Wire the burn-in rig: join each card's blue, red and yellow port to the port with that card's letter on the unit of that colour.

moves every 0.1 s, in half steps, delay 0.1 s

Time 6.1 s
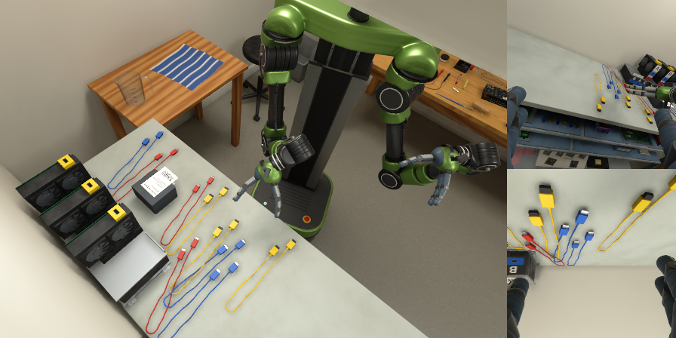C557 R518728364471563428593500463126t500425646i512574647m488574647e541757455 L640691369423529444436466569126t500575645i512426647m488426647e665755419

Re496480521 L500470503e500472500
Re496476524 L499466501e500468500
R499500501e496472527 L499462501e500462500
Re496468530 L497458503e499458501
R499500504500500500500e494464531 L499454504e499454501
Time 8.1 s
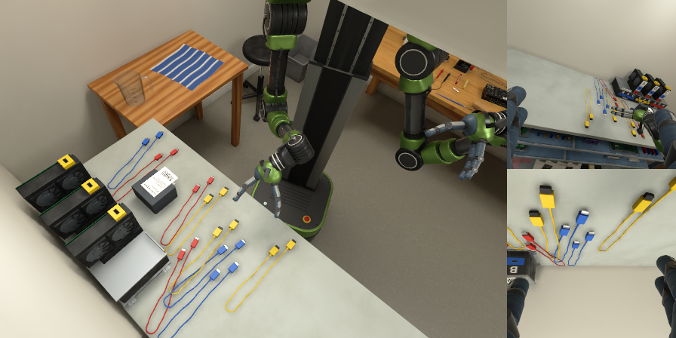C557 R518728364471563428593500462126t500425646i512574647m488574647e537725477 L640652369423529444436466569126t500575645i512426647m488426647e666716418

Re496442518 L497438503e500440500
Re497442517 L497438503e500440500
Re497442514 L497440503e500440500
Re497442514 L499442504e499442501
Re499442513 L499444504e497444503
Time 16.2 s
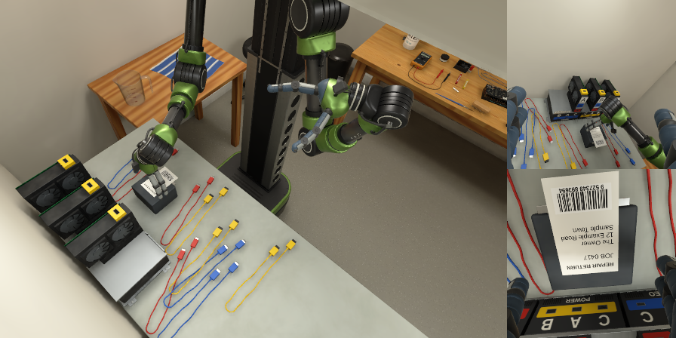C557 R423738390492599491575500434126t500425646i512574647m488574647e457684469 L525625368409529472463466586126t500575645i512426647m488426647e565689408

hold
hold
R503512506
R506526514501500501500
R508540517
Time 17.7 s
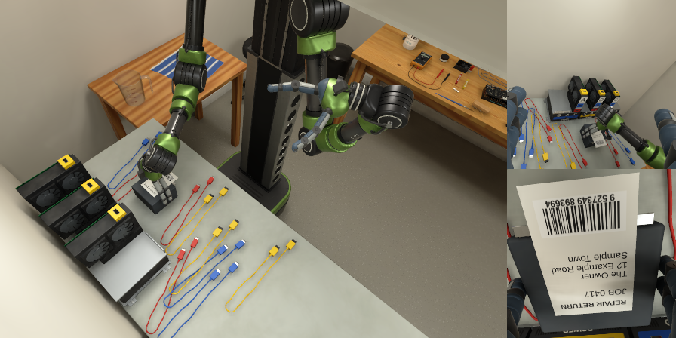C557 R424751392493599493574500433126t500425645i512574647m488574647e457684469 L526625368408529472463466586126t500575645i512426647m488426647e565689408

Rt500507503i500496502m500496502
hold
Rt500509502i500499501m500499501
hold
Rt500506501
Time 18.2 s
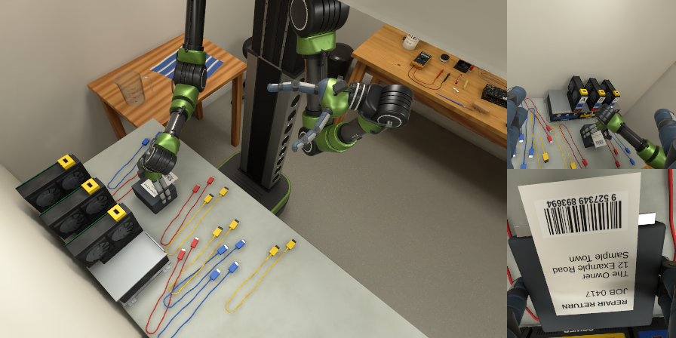C557 R424751392493599493574500433123t500428647i512569648m488568648e457684469 L525625368408529472463466586126t500575645i512426647m488426647e565689408

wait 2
R501496501
R501492504
R500490514
R497490525
R494494540t500505502i500497501m500497501
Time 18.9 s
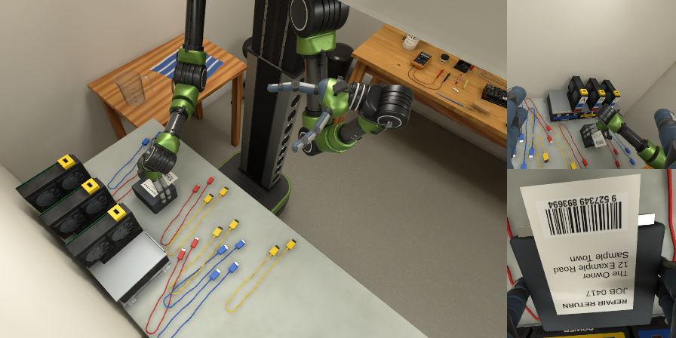C557 R424751393493599492574500433120t500430647i512568648m488568648e457684469 L525625368408529472463466586126t500575645i512426647m488426647e565689408

R491496551t500504501i500494501m500494501
R490498555t500505501i500493502m500493502
R487500555t500505501
R489504545t500504501i500489503m500488504
R489508534t500504501i500487504m500485505
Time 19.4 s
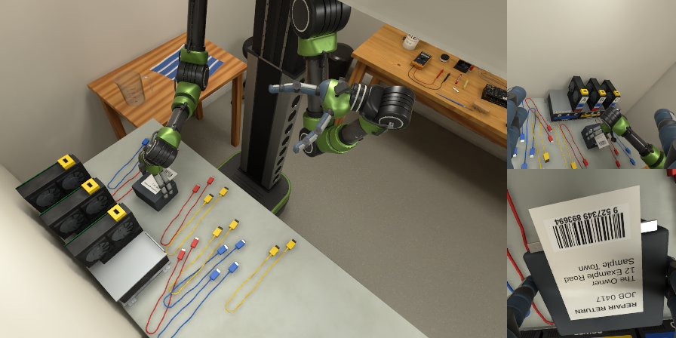C557 R424750399493599492574500433121t500438649i512575645m488577644e458688477 L526625368408529472463466586126t500575645i512426647m488426647e565689408

Rt500504501
Rt500505501i500485505m500482506
R492506514t500505501i500484505m500481506
Rt500507501
Rt500508502m500481506
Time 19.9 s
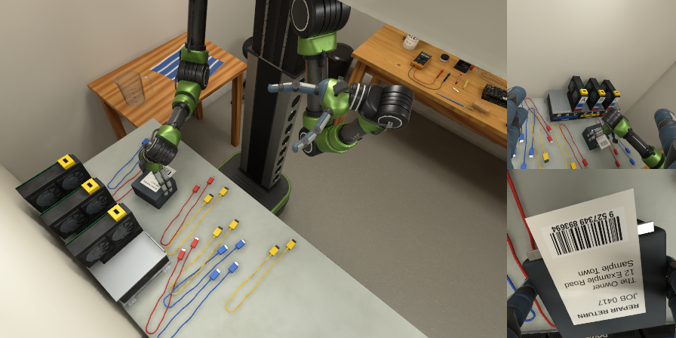C557 R423751401493599493575501433119t500439649i512574646m488577644e458689478 L526625368408529473463466586126t500575645i512426647m488426647e565689408

Rt500509502i500484505m500480506
Rt500510502i500483505
R493500513t500511502i500482505m500479506
R493498513t500512502m500478506
R494496517499506499500t500514502i500481505
R493494521499512499500i500480505m500477507
R494494528499520499500t500516502i500480505m500477506
R496496533499526499500t500517502i500479505m500476507
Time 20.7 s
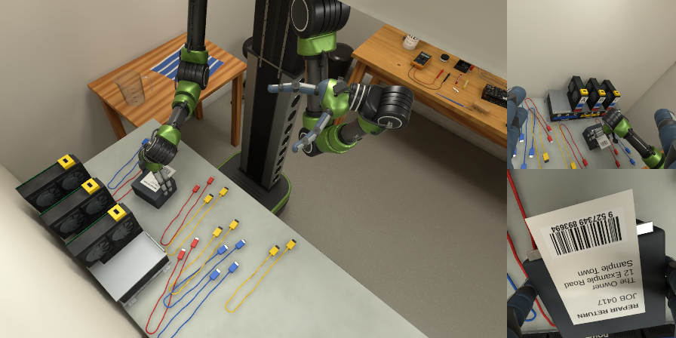C557 R423751401492599493574501433118t500439649i512573646m488576644e458689479 L526625368408529472463466586126t500575645i512426647m488426647e565689408

R499498533500526500500
R500500531500522500500t500519502i500478505m500474507
R501502527
R503504523499510499500t500521502i500476506m500472507
hold
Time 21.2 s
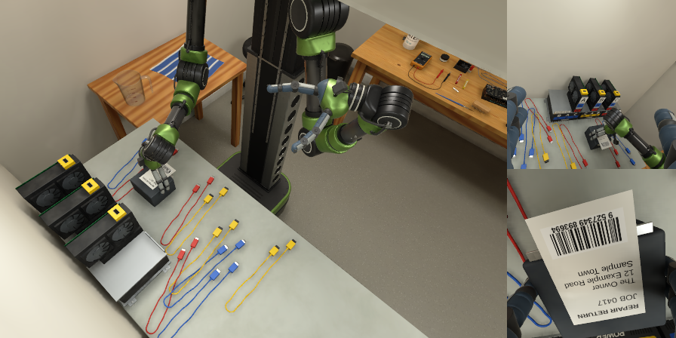C557 R422751404491599493565501424118t500440649i512573646m488576644e457689479 L525625368409530472463466586126t500575645i512426647m488426647e565689408

Rt500523502i500475506m500471507
Rt500525502i500474506m500471507
hold
Rt500527502i500473506m500469507
hold
Rt500521502i500479505m500476506
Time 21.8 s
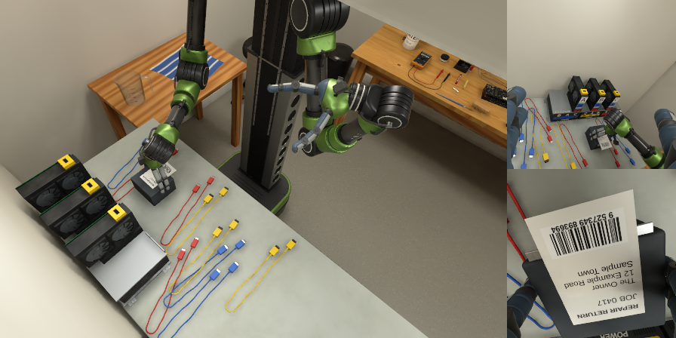C557 R423751405491599493563500423117t500440649i512572646m488576645e458689480 L526625368408529472463466586126t500575645i512426647m488426647e565689408

Rt500507501i500493502m500492503
Rt500499500i500501500m500501500
Rt500498500i500502500m500501500
Rt500496501
Rm500498502
Ri500497502m500497502
Rm500495503
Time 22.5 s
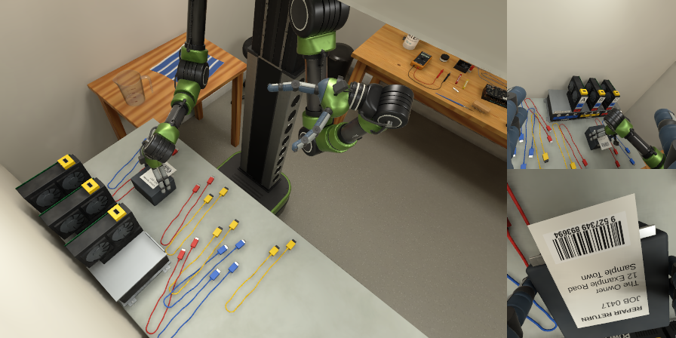C557 R423751406492599493563500422126t500436649i512578644m488582642e458690480 L526625368408529472463466586126t500575645i512426647m488426647e565689408

Ri500496502m500494503
R499494507499498501500i500495503m500493504
R499482507496496501500t500497499i500490504m500486506
R499462507490494504500t500515502i500479506m500475508
R499442510482494504500t500532502i500467507m500464509
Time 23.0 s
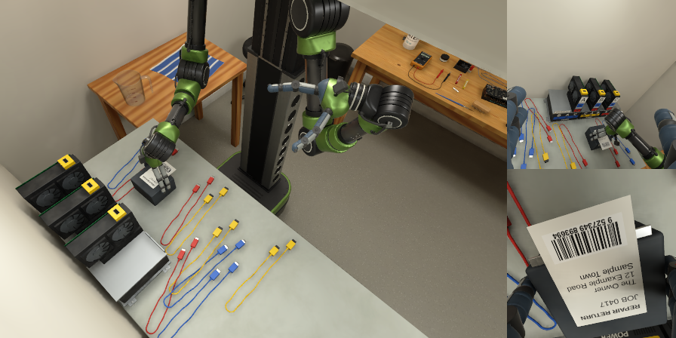C557 R423750406492599492564499423126t500434649i512575646m488579645e458690481 L526625368408529472463466586126t500575645i512426647m488426647e565689408

R496432521467504504500t500538501i500465506m500462507
R496426530452520503500t500537500i500466504m500463506
R499430541439544499500i500467504
R500444551431564493500m500465505
R503462559429578486500t500532497i500470501m500480499
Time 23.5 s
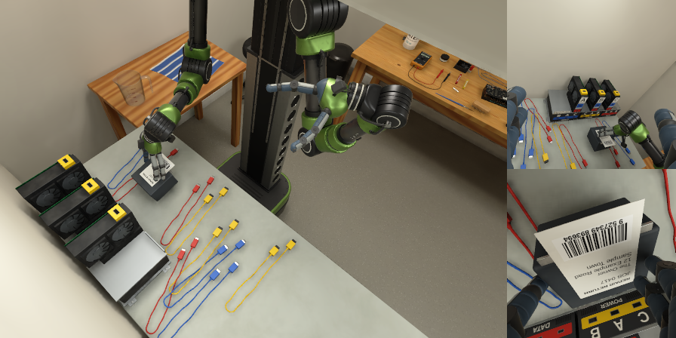C557 R422740409487594469556481419077t500454651i512551651m488546652e460694493 L525624368408530473463466586126t500575645i512426647m488426647e565689408

R501482561434588482500t500523491i500474493m500477493
R497488559442590476500t500495496i500493495m500494495
R497492545459570479500t500501498i500489496m500489496
Rt500498501m500495499
R499498516i500494500
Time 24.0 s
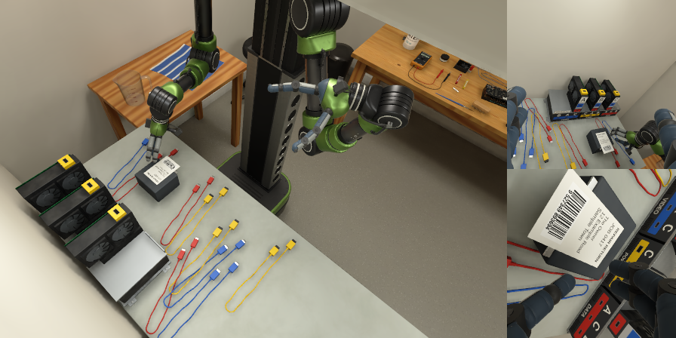C557 R422735418474580445507445417033t500475645i512525647m488525647e465697514 L525625368408529473463466586126t500575645i512426647m488426647e565689408

hold
hold
hold
R513498513486512500500
R525498523472526497500
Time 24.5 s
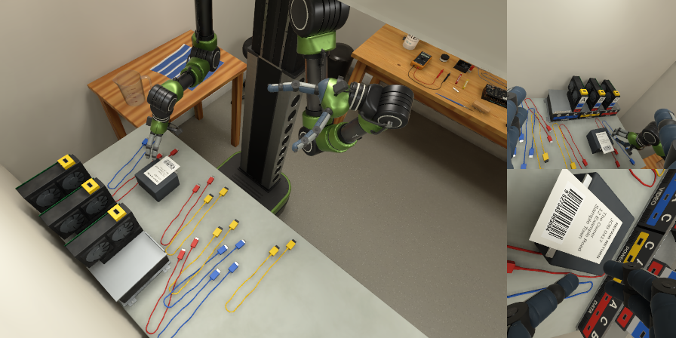C557 R422735419473579444502443418025t500478645i512520647m488521646e466697516 L526625368408529472463466586126t500575645i512426647m488426647e565689408

R547498538453546493500
R559498548439562487500
R571500554432574477500
R574502554432578466500
R574506548435580455500
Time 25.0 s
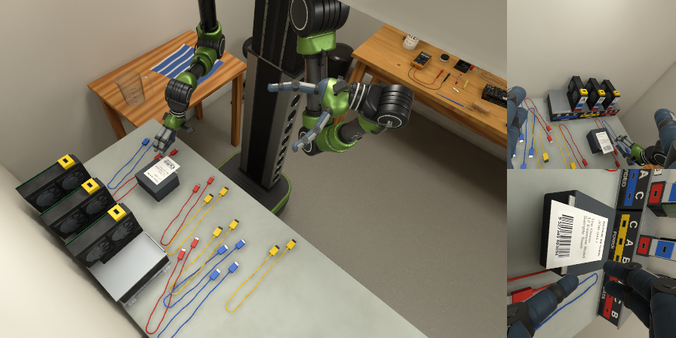C557 R431735426457561434474421445025t500478645i512520647m488521646e470696534 L526625368408529472463466586126t500575645i512426647m488426647e565689408

R572514541439578445500
R569526530446578438500
R562536520452578432500
R549544507458578429500
R535550499462578428500
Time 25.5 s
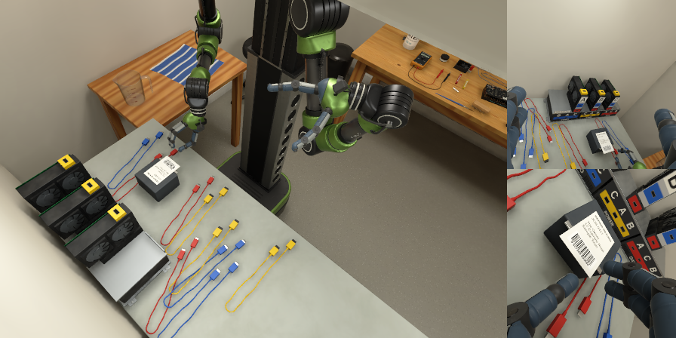C557 R444739432443556440427431505025t500478645i512520647m488521646e468691552 L525625368408529472463466586126t500575645i512426647m488426647e565689408

R518554490465580428500
R506554486468580428500
R496554484469582426500
R489552483470580428500
R483550480469570441500
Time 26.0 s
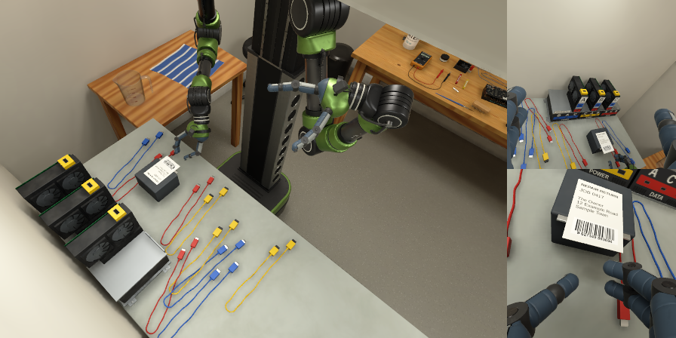C557 R446750429445572457422475558025t500478645i512520647m488521646e468692549 L526625368408529472463466586126t500575645i512426647m488426647e565689408

R479550476467558456500
R473550470467538482500
R466548463470520504500
R463538460477508514500
R462524459
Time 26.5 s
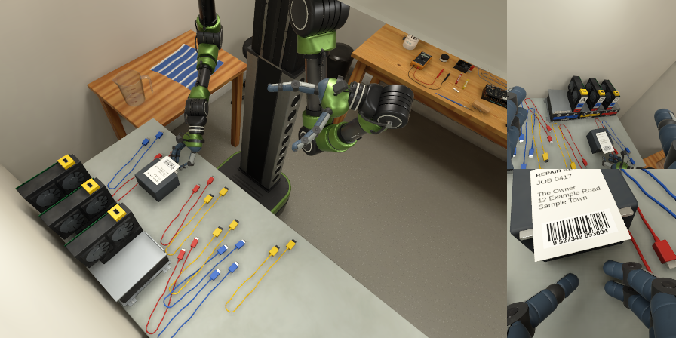C557 R441759424446573458437499578025t500478645i512520647m488521646e469693545 L526625368408529472463466586126t500575645i512426647m488426647e565689408

R466512463
R472506472
R477502477
R480500480
R477500477499500501500
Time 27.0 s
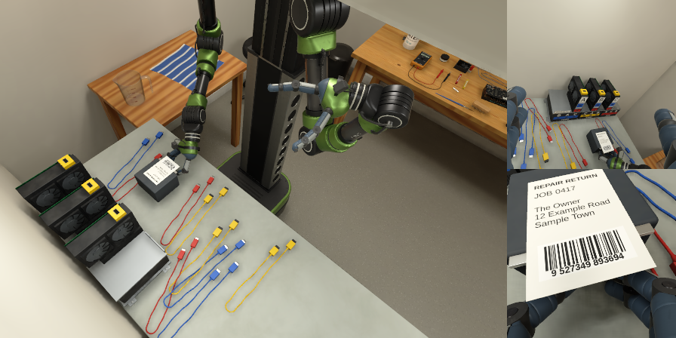C557 R436761418443569455438500578025t500479645i512521647m488521646e469695538 L526625368408529472463466586126t500575645i512426647m488426647e565689408

R475498475
R473498473t500499501
R475498472
hold
Rt500498502i500498500
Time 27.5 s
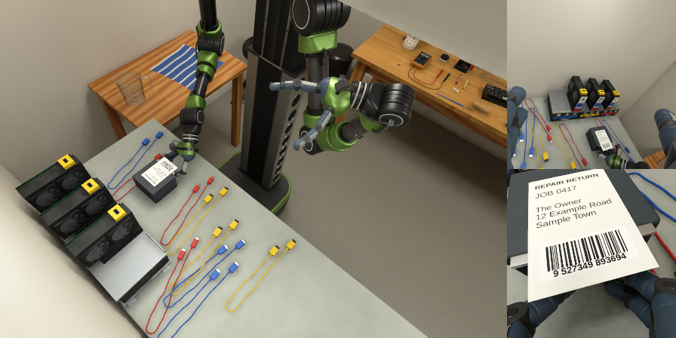C557 R435761416443569455438500578024t500480645i512522647m488521646e469695536 L527624369408529472463466586126t500575645i512426647m488426647e565689408

Rt500497502i500497500
Rt500496502
Ri500496500
Rt500495502
Rt500495502i500496499
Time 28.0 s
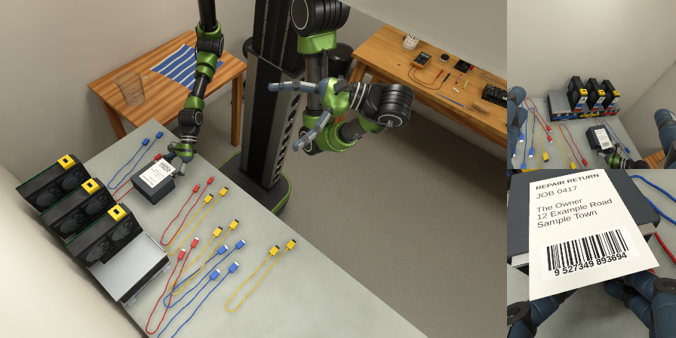C557 R433761415443568455438500578024t500480645i512522647m488521646e469696534 L526624369408529472463466586126t500575645i512426647m488426647e565689408

R493500493t500495502i500496499
Ri500496499
Rt500495501
Rt500495501
hold
